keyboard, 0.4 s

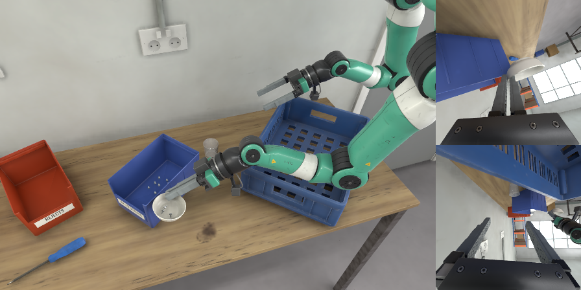R 146 627 813, -88 44 -16, 11 -13 -99, 80. L -126 683 485, -86 48 -19, 6 -28 -96, 5. Base. Camera 825, 0 72 70, 100 0 0

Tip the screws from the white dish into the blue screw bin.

L> a44 r21 w50 i4 q3 j3 x5
